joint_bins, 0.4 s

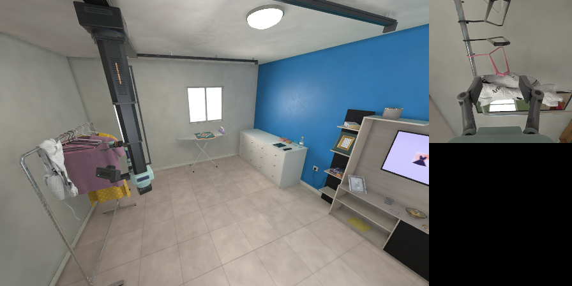R joints 84 91 82 70 -88 -96, 271 -482 1399, 97 -24 0, 0 1 -100, 72. Torso joints 20. Base. Camera 98 1329 1938, -54 -76 -36, -81 58 -2

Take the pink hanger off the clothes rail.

119 128 125 119 130 125 182 128 128 128 128
